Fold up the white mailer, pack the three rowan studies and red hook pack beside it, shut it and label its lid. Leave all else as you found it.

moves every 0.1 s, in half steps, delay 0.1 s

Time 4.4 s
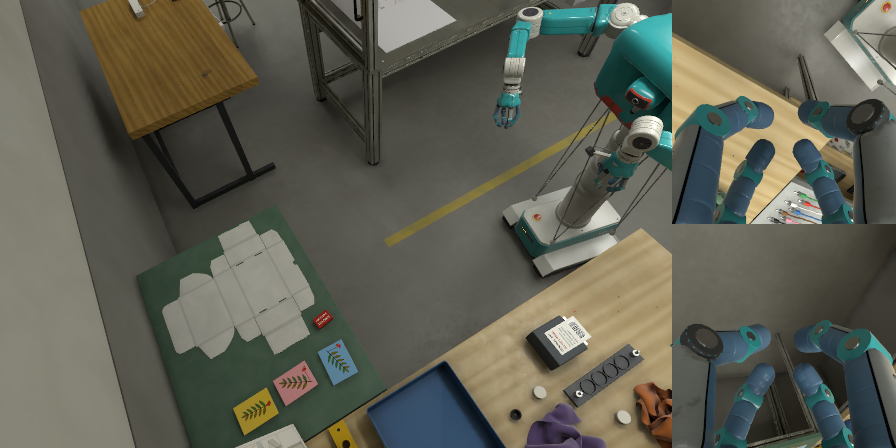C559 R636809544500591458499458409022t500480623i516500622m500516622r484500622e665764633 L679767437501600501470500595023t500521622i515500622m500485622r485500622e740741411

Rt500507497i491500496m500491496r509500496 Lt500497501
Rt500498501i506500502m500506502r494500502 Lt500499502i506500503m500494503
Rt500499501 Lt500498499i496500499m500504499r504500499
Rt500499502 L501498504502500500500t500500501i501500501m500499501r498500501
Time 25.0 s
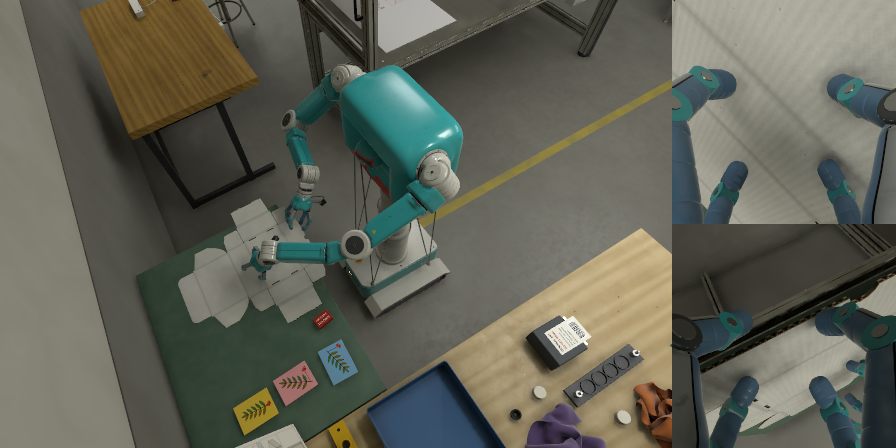C559 R426843458468577444462436433056t500465623i535500623m500535623r465500623e426807558 L394841412454586520585536540077t500544623i547500623m500453623r456500623e489783401

R481484487 Lt500514500r488500500
R490472491 Lt500515500
R493462494 Lr487500501
R489458493 Lt500516499r487500500
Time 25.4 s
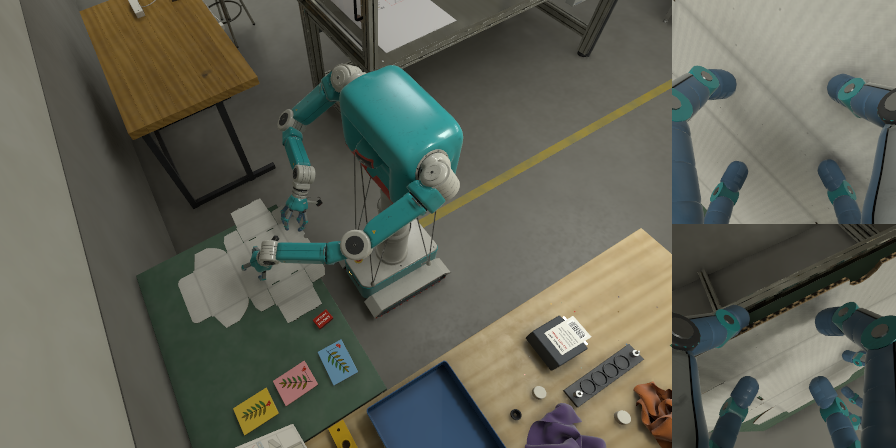C559 R424839456468577444462436433060t500462624i535500623m500535623r465500623e423805556 L394841412454586521585535540077t500544623i547500623m500453623r456500623e489783401

R482452489t500505499 Lr486500500
R471446483t500506499 Lt500517500
R463448476t500508499 Lt500518500r486500500
R453456472t500508499
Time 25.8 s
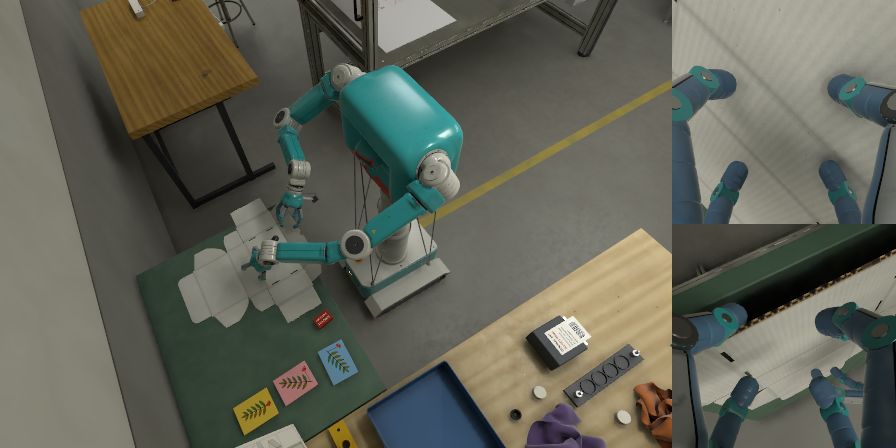C559 R419829454469577444462436433060t500461624i535500623m500535623r465500623e420800553 L394841412454586521585536540077t500544623i547500623m500453623r455500623e489783401

R448468469504500499500t500509498 L508528494t500518500
R443478465510500494500t500509498 Lt500518499r486500499
R444494461516500492500t500509498 Lt500508500i493500499m500506499r501500500
R444506461523500489500t500509498 Lt500497500i484500498m500516498r514500498
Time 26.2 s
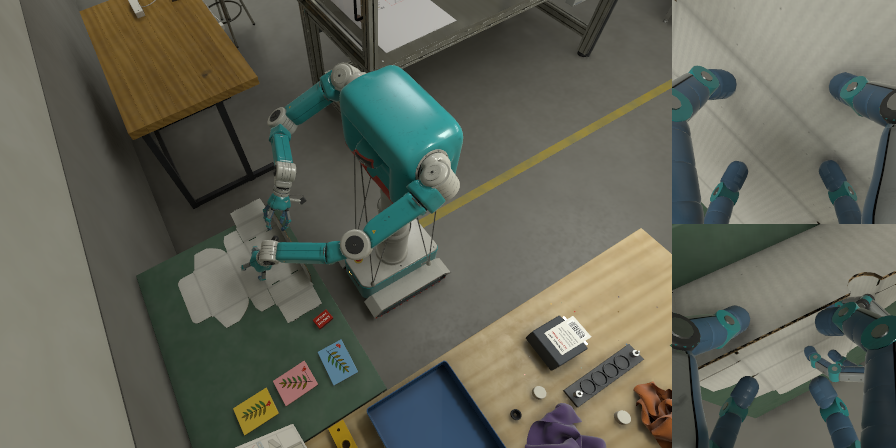C559 R408825447472582450460443429058t500464623i535500623m500535623r465500623e416793545 L394841412454586520585536540078t500545623i546500623m500454623r455500623e489783401

R447516464526500486500t500509498 Lt500488499i476500495m500525495r523500496
R452526468524500485500 Li486500498m500514498r517500498
R465532475519500490500 Lt500499501i499500500m500501500r503500500
R479530487512500495500t500505499 Lt500512503i516500503m500484503r485500503
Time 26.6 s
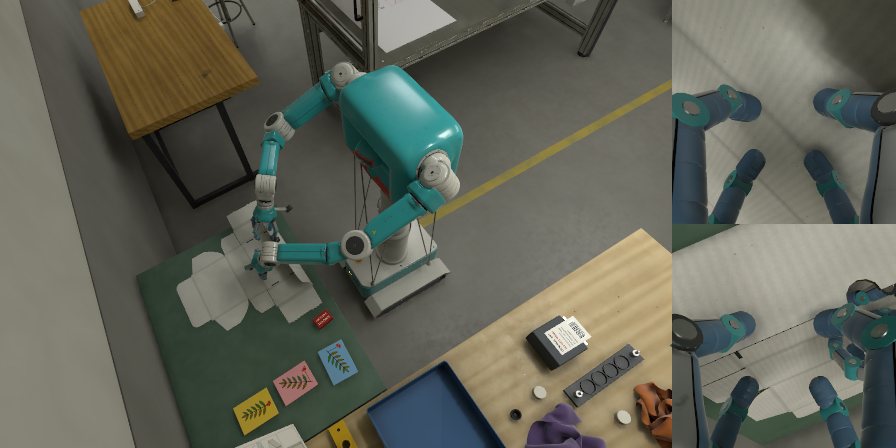C559 R399830441480592465454460420052t500470622i534500623m500535623r465500623e417786531 L395843412455587521585534540046t500531620i528500620m500472621r472500621e490784401

R485522492t500502500 Lt500520504i519500503m500481503r481500503
R489518493502500500500t500499501 Lt500522503r482500502
R489522495t500498501 Lt500523502i508500500m500492500r482500501
R489528495t500497502 Lt500524501r482500501
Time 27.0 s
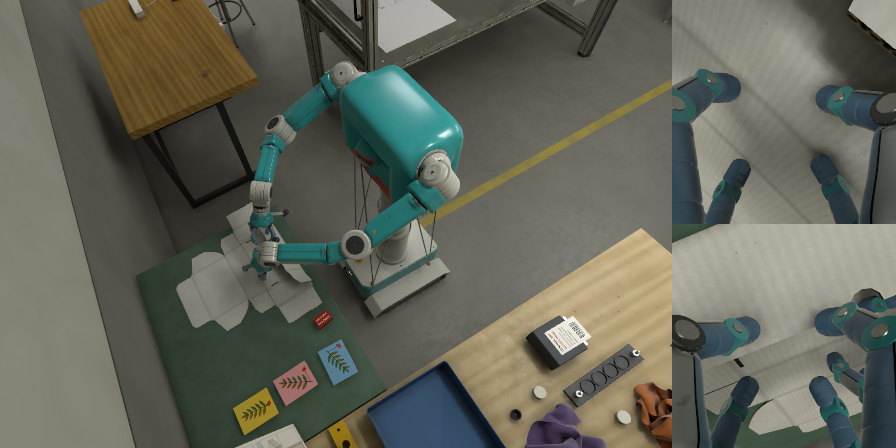C559 R397832440482593468454463419050t500471621i534500623m500535623r465500623e418786528 L394842412454586521585536539069t500537622i545500623m500455623r462500622e489784401

R489528495t500496502 Lt500525500r482500500
R491526496t500494503 Lt500525500r482500500
Rt500493504 Lt500525499r483500500
Rt500492504 Lt500524499r484500500
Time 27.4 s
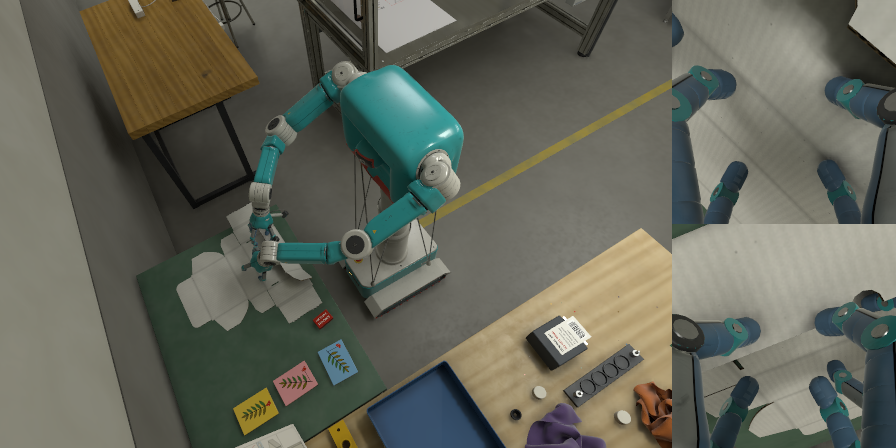C559 R397833439482593468454463419050t500471621i534500623m500535623r465500623e418786527 L394841412453586520584536539076t500543623i547500623m500453623r454500623e489784401

R492522498t500491504 Lt500524498r488500500
Rt500490504 Lt500524498
Rt500489504 Lt500525498
Rt500488504
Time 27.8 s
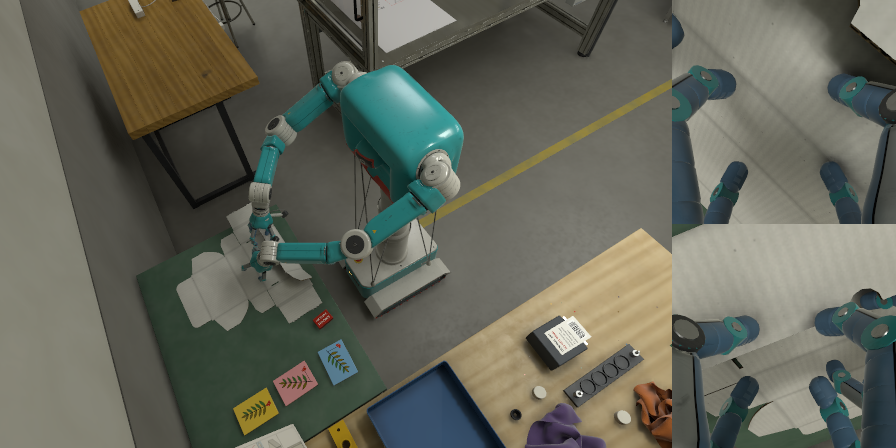C559 R397833439482593468454463419051t500470622i534500623m500535623r465500623e418786527 L394841412454586521584536540077t500544623i547500623m500453623r454500623e489783401

Rt500487504
Rt500486504
Rt500486504
Rt500485504
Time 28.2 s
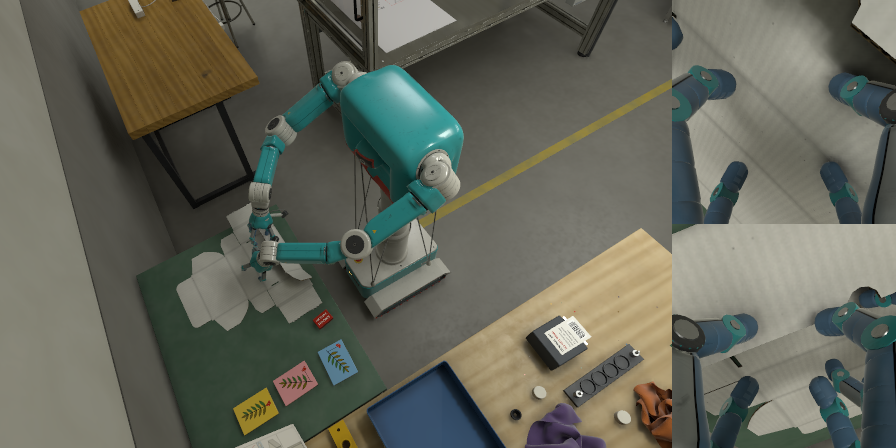C559 R397833439482593468454463419052t500469622i534500623m500535623r465500623e418786527 L394841412454586521584536540078t500545623i547500623m500453623r453500623e489783401

hold
Rt500484503 Lt500524497
hold
Rt500483503
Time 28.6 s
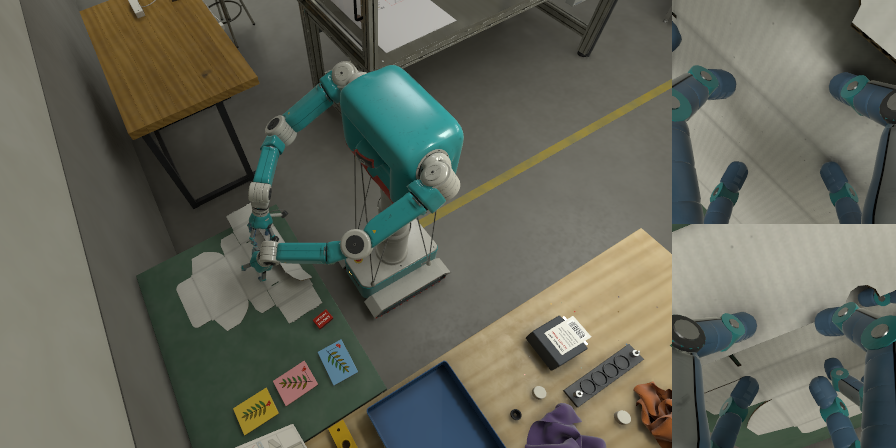C559 R397833439482593468454463419054t500468623i534500623m500535623r465500623e418786527 L394841412454586521584536540079t500545623i547500623m500453623r453500623e489783402

hold
hold
Rt500484503
Rt500484502 Lt500523498
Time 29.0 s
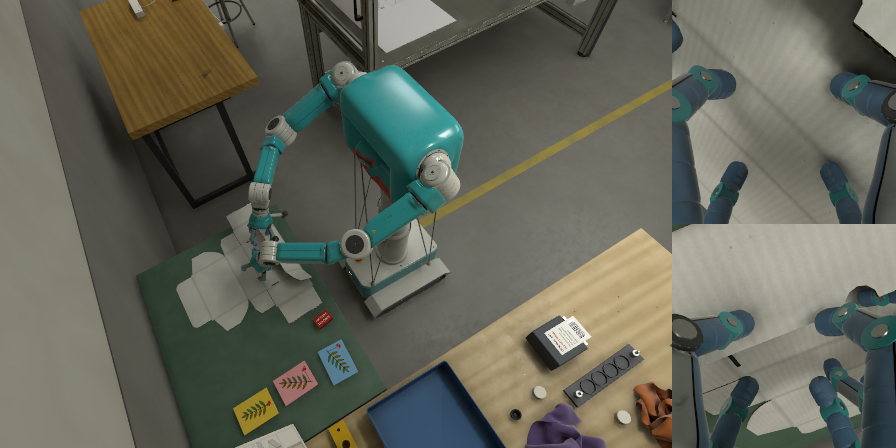C559 R397833439482593468454463419055t500466623i534500623m500535623r465500623e418786527 L394841412454586521584536540079t500545623i547500623m500453623r453500623e489783402

hold
Lt500522498r488500501
Rt500488502
Rt500490502
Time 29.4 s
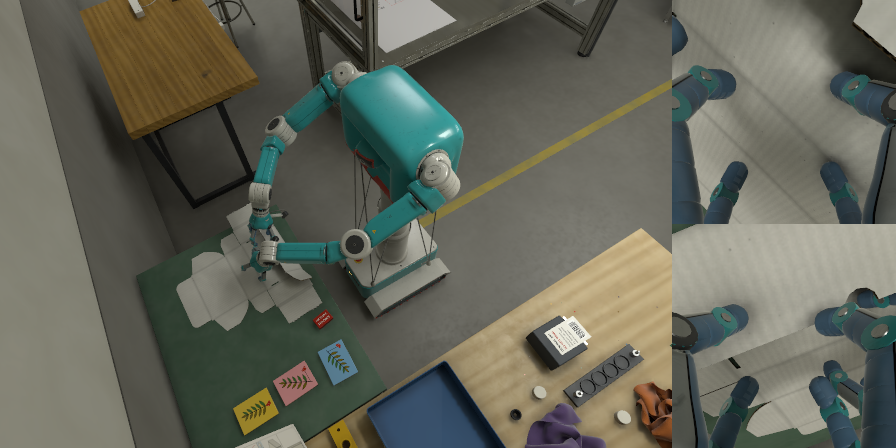C559 R397833439482593468454463419059t500462623i534500623m500535623r465500623e419786527 L394841412454586520584536540079t500546623i547500623m500453623r453500623e489783402

Rt500491502
Rt500492502 Lt500521498r488500500
Rt500493502
Rt500494502 Lt500520498
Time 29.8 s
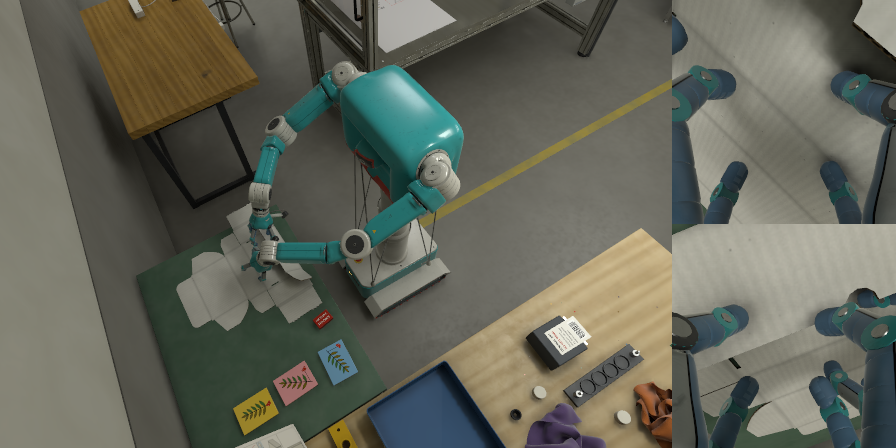C559 R397833439482593468454463419059t500462623i534500623m500535623r465500623e419786527 L394841412454586520584536540079t500546623i547500623m500453623r453500623e489783401

Rt500495502
Rt500495502
Rt500496502 Lt500519498
hold
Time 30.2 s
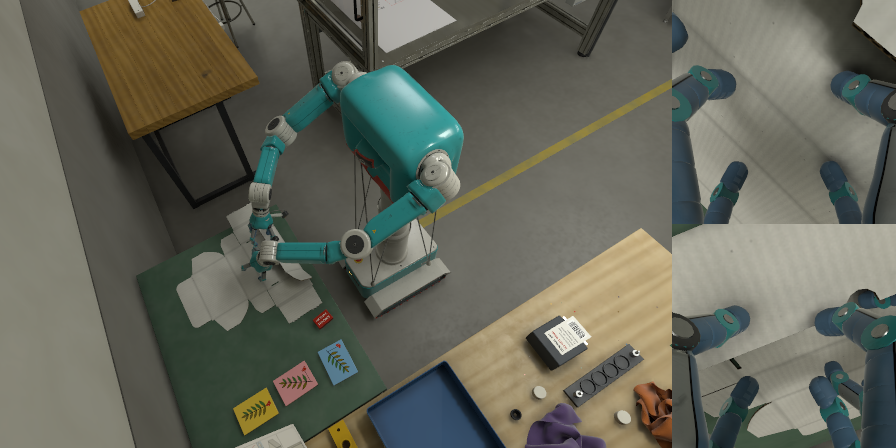C559 R397833439482593468454464419058t500463624i534500623m500535623r465500623e419786527 L394841412454586520584536540079t500546623i547500623m500453623r453500623e489783402

R495518503t500497502
R504502509t500497501e491502518 Lr488500499
R513486514 Lt500518498
R521476515 Lt500516499
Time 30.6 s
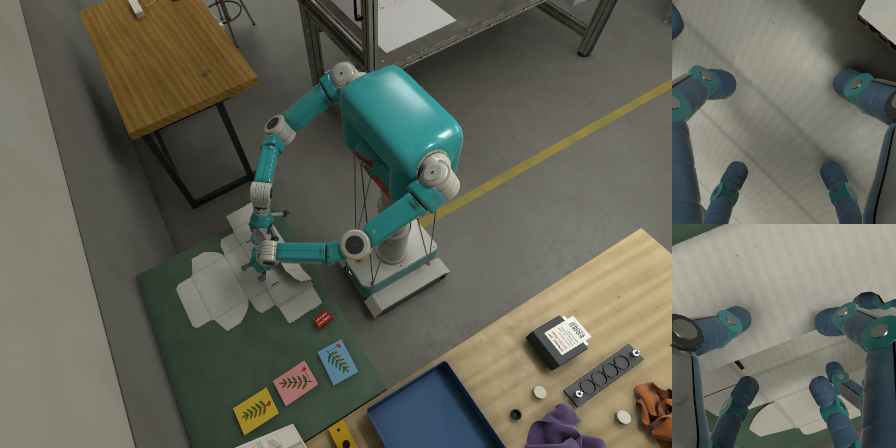C559 R399832441482593468454463419060t500462625i535500623m500535623r465500623e417785529 L394841412454587520585535540081t500547622i547500623m500453623r453500623e489783401

R529472517t500502499
R535476519500500498500t500504499 Lt500515500
R536482519505500497500
R536490519507500496500 Lt500514500
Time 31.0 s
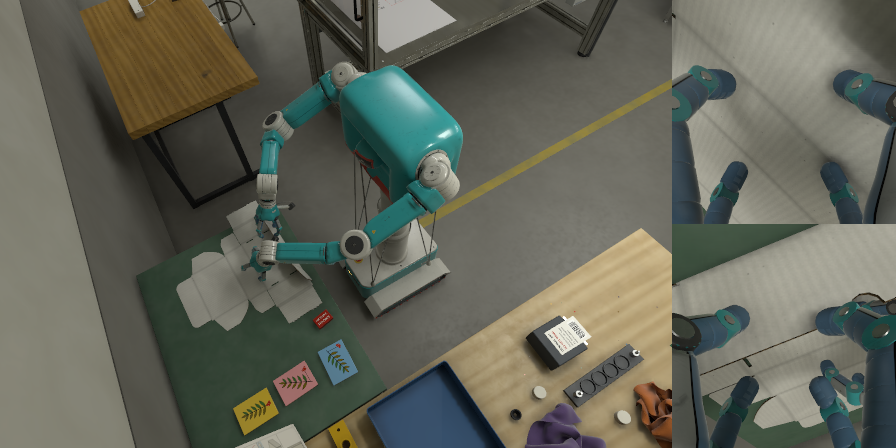C559 R406827445482593469454464419057t500464624i535500623m500535623r465500623e416785533 L394841412454587520585535540081t500547622i547500623m500453623r453500623e489783401

R529494515507500498500
R515498508 Lt500513501
hold
R500500500500500498500 Lr489500500
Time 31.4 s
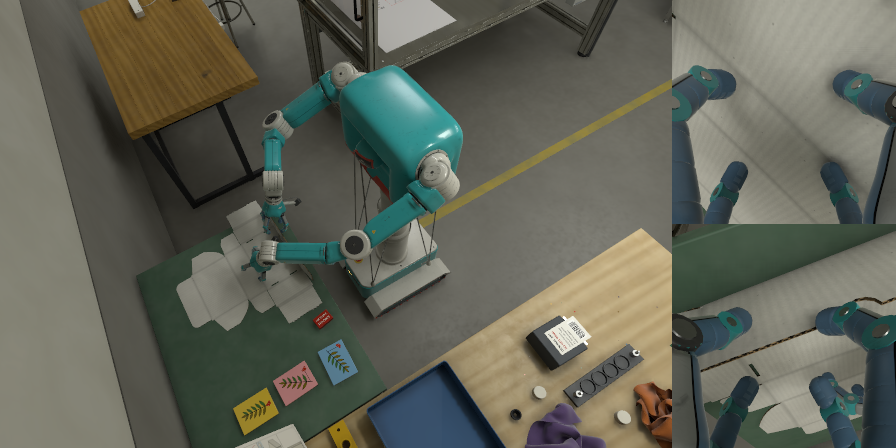C559 R410826447483594471453467418057t500465624i535500623m500535623r465500623e416786534 L394841412454587521585535539080t500547622i547500623m500453623r453500623e489783401

R498500500 Lt500512501
hold
R498498500 L505526497
R508488502505500497500 L500508500t500511500
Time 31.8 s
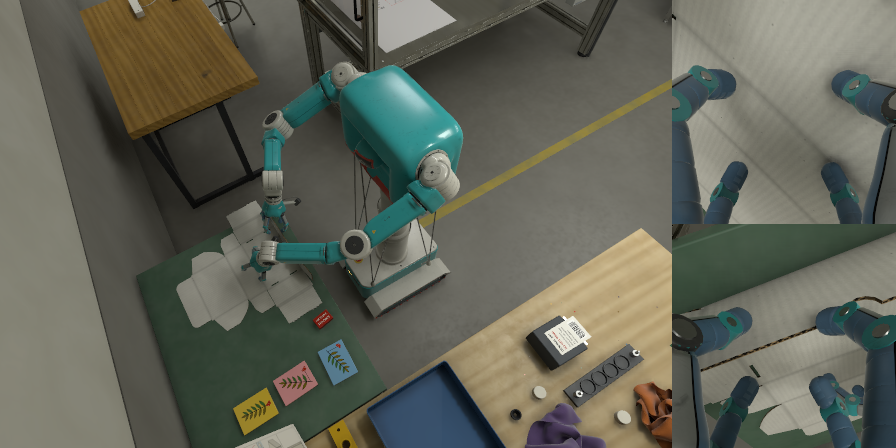C559 R410826447484594472453467418057t500465624i535500623m500535623r465500623e415786534 L394841412455587521585535539080t500547623i547500623m500453623r452500623e489783401

R515476508510500494500 L493486504498502500500e494484501
R511472521514500495500 L507454496493512494500t500509500r492500500
R501472539515500497500 L531424483488524489500t500499500r499500500
R492476551515500497500 L559420471482536479500t500492500r507500500
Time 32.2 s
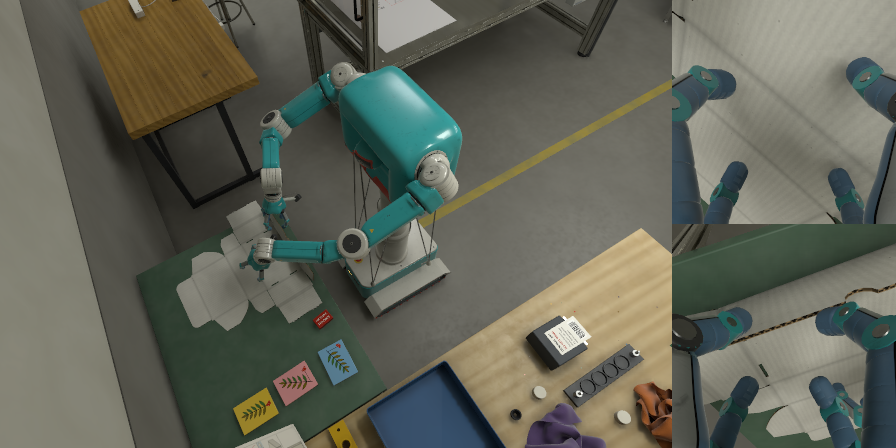C559 R412821452487597480452476415057t500465624i535500623m500535623r465500623e414782534 L396832410462590521590532530090t500556623i547500623m500453623r444500623e489777397

R487480554515500497500 L577434463478544472500t500491500r509500500
R480484557519498498500 L587448466475546467500t500493500
R477488554521492499500 L595458474471542466500
R477494542525484498500 L602472486470534470500r502500500
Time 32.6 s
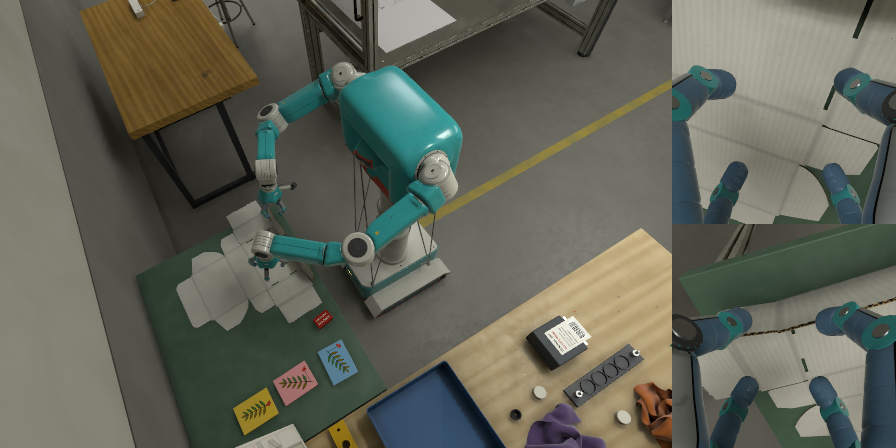C559 R407818465488599493454489412057t500465624i535500623m500535623r465500623e411779539 L415821403488599511599513495081t500547623i547500623m500453623r452500623e493769388

R479502528528476496500e493466488 L606490497469526474500
R479506518528472495500e493456478 L609498502469522476500r501500500
R478506515528474496500e498466475 L604500505469518476500
R485504511517484498500e500484482 L571500505479512485500
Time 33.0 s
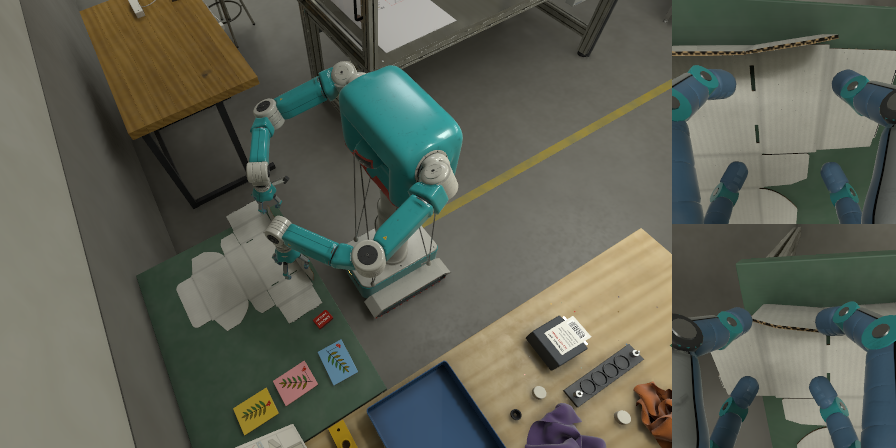C559 R402819470491599512472509405057t500465624i535500623m500535623r465500623e410771535 L438820403506599488597491477080t500547623i547500623m500453623r453500623e500766380

R497500503506494499500 L528498503
L506498501499500498500
R502498500500500500500
hold
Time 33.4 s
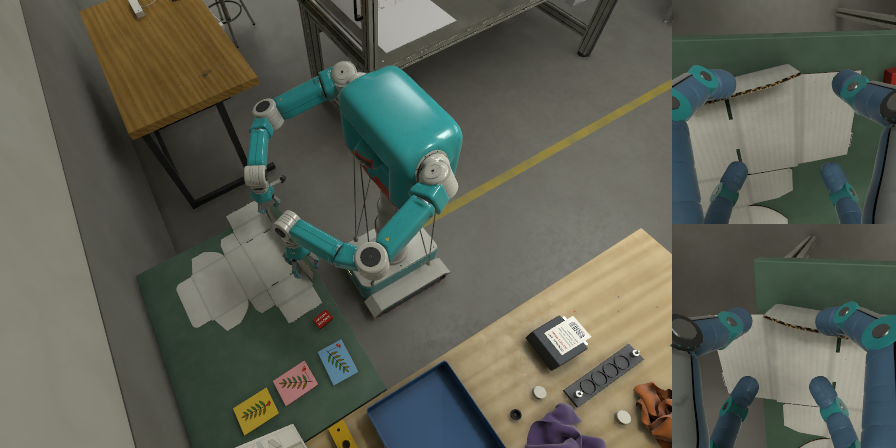C559 R402820470491598515474512404057t500465624i535500623m500535623r465500623e410770534 L441820403509598485596488476080t500547623i547500623m500453623r453500623e501766379

hold
hold
R506496493491502502500 L462498497514488510500
R510494484483504502500 L422498491526478521500e484506517
R511494482481506503500 L408498488531474524500e478506521
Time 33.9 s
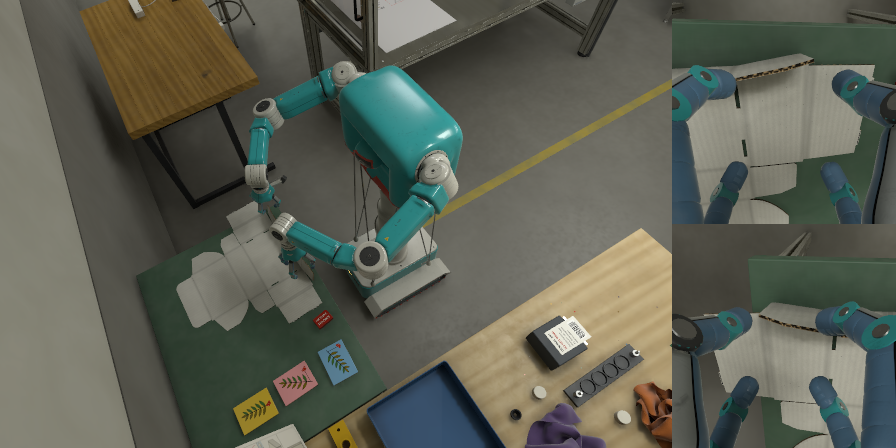C559 R403819468491599509473506404057t500465624i535500623m500535623r465500623e410771536 L433820402503600495598497483080t500547623i547500623m500453623r453500623e499767381

R511494480481506503500 L408498488531472524500
R511494482481504503500 L409502492529470526500
R511494482481504503500 L409506500526466527500
R511494482481506503500 L414518516524460528500
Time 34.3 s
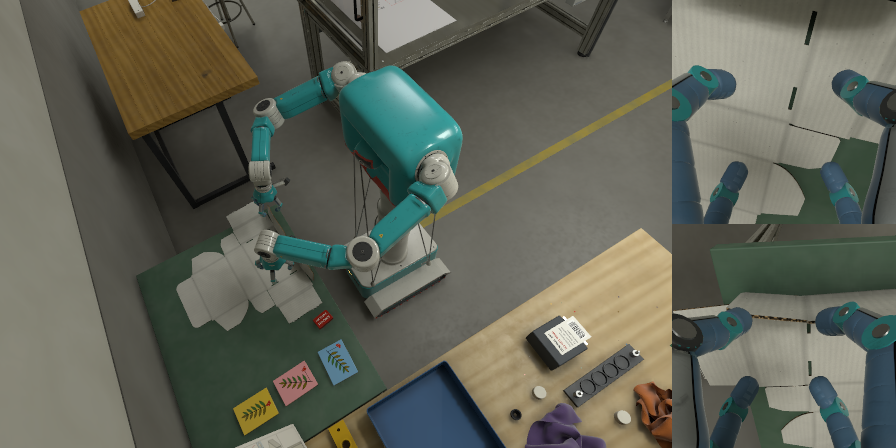C559 R405818464488599495469491405057t500465624i535500623m500535623r465500623e410773538 L412821401483597515598516507080t500547623i547500623m500453623r453500623e493769388

R511494480481506503500 L421528530520454529500
R511494480483504504500 L425536537515452530500
R511494482483504504500 L432540541514454528500
R511494482481506503500 L454544530510468519500
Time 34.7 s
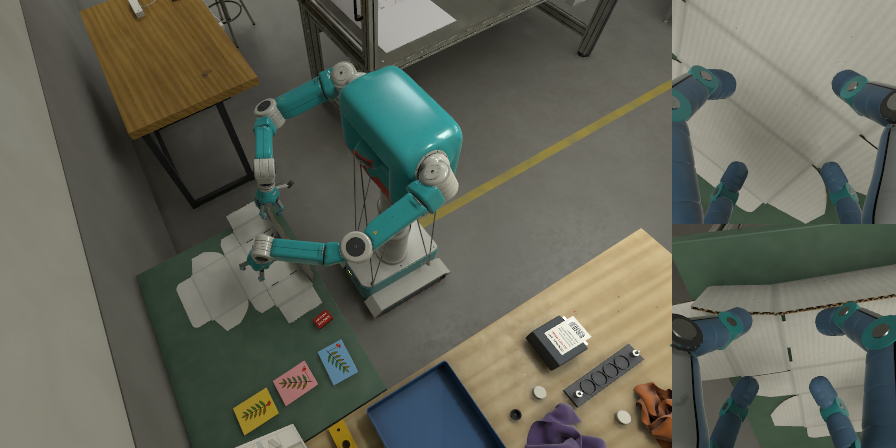C559 R406818459485597482466478409057t500465624i535500623m500535623r465500623e410776540 L395829408458589517585532542080t500547623i547500623m500453623r453500623e489776396

R513494482481506503500 L475546517505482512500
R513494481481504503500 L492546506
R511494480481504503500 L499544504
R511496482481506502500 L504534501
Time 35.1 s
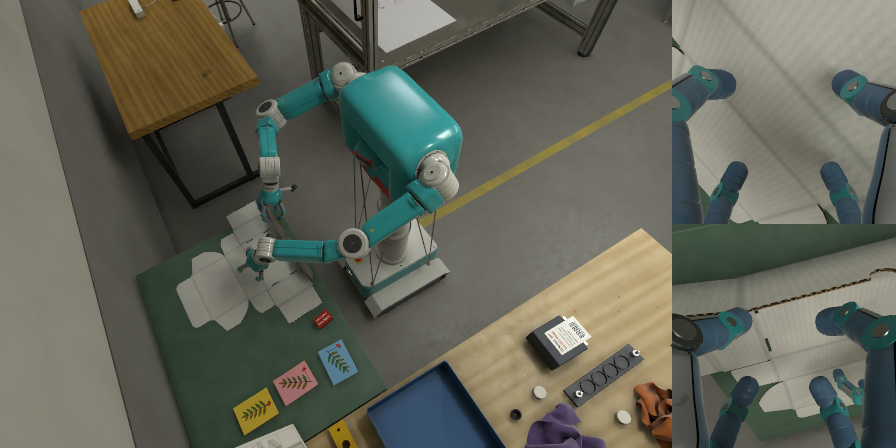C559 R409817454481593469463464414057t500465624i535500623m500535623r465500623e411779542 L391839410452587515579535550080t500547623i547500623m500453623r453500623e488781402

R511494482481506502500 L508524500
R511494480481504503500 L513520497
R511500482480504505500 L514528495
R508518492480504507500 L512530495
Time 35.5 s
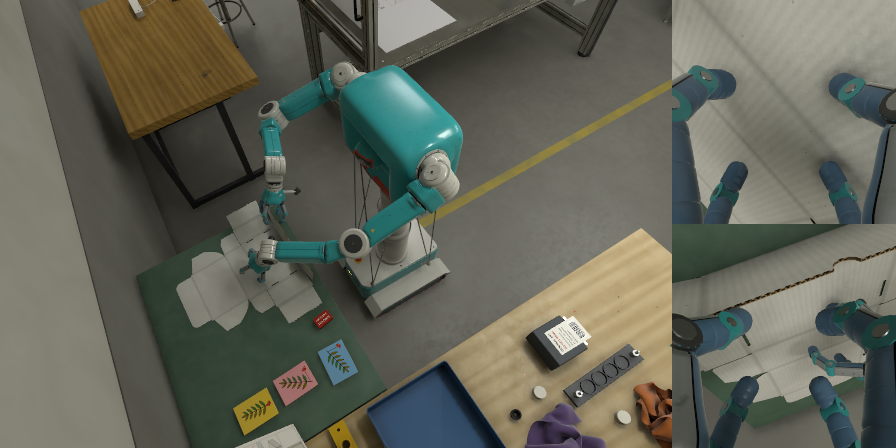C559 R411816450478587456461451422057t500465624i535500623m500535623r465500623e412783544 L392841410452586515579536550077t500544623i547500623m500453623r455500622e489783402

R504536501479502509500 Lt500504500
R500540502479500509500 Lt500505501r497500501
R492532498484500508500 L510530494t500506501r496500502
R475516484498500501500 Lt500507501r495500502
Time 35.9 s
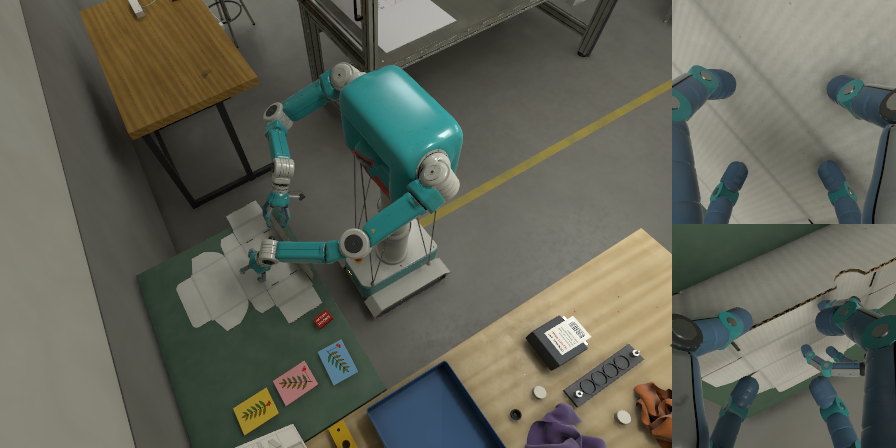C559 R411824450472578444464437431057t500465624i535500623m500535623r465500623e415791550 L392841410452586515579535550076t500543622i547500623m500453623r456500622e489783402

R456506469512500495500
R446506460521500491500 Lt500508501r494500502
R448516460526500488500 L510532494t500509501r493500502
R451524463528500486500t500501499 Lt500510501r492500502
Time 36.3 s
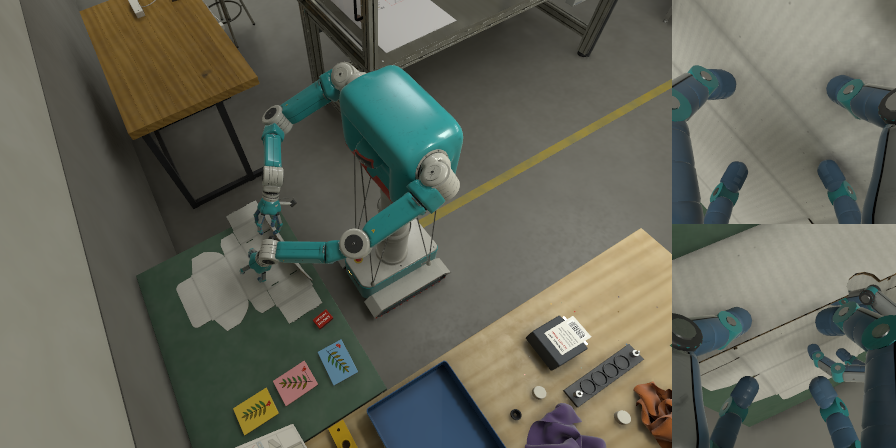C559 R401826443477586455461450423057t500464624i535500623m500535623r465500623e414786539 L392841410452586515579536550077t500543623i547500623m500453623r456500623e489783402

R459530467526500486500t500502499 Lt500511501
R472528479516500492500t500503499 L512532495r491500501
R486522490507500498500 Lt500512501r490500501
R493520496t500504500 L514534495t500513501
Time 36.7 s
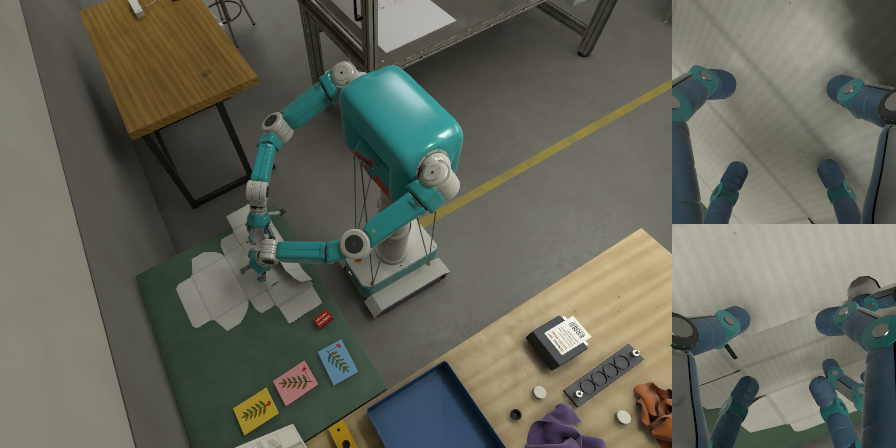C559 R396831439484593467458463417057t500464623i535500623m500535623r465500623e417782527 L392841410451586515579536550077t500543623i547500623m500453623r456500623e489783402

R493522496 Lr489500501
R491526496500500500500 L513534497t500515500r488500501
R491532494 L513534497t500516500
R489538493t500502501 L513534497t500517500r487500501
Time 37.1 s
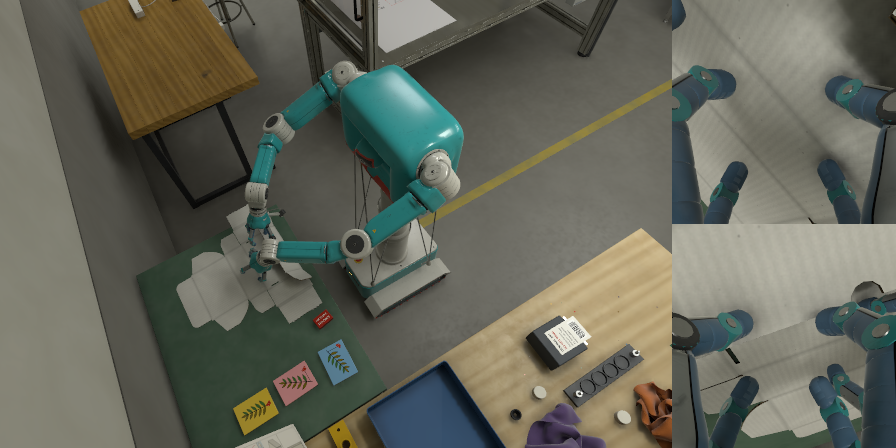C559 R395833439485594469457465416055t500466622i535500623m500535623r465500623e417782526 L393841410451586515579537549076t500542623i547500623m500453623r456500623e490784401

R487542493 L513534497t500518500
R487542493t500501503 Lt500519500r486500500
Lt500520499
Rt500499504 Lt500521499r485500499
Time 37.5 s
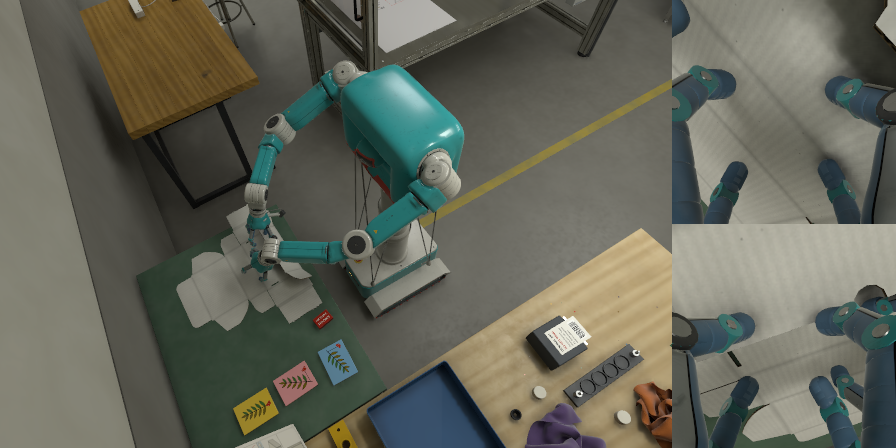C559 R395833439485594470457467416054t500468621i535500623m500535623r465500623e418782525 L394841411451586515579537549076t500543623i547500623m500453623r456500624e490784401

Rt500499504 Lt500522499
R488540491
Rt500498505 Lr484500499
Lt500522499
R487542493493500502500t500498504 Lr483500499
Rt500497504 Lt500523498
